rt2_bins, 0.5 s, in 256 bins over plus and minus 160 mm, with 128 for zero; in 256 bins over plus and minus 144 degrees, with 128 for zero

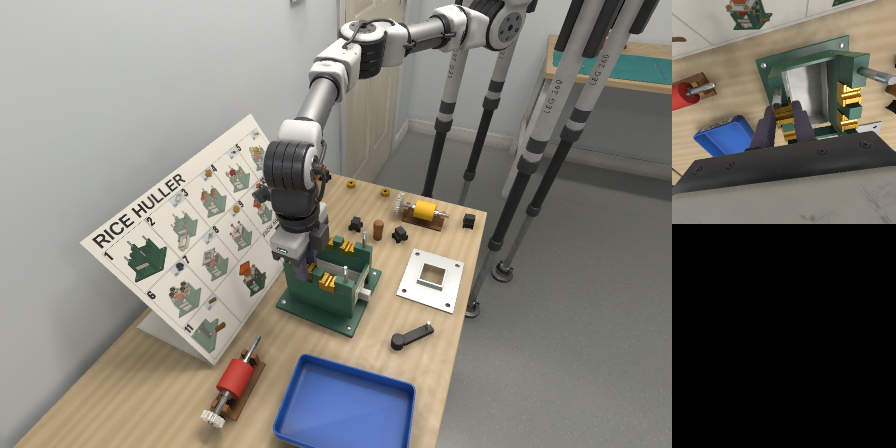R 892 137 117, -2 0 -100, -89 -46 1, 24. Base. Camera 1088 495 614, -43 -58 -69, -79 62 -2

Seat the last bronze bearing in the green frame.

0 128 128 117 128 128 128 255 128 128 128
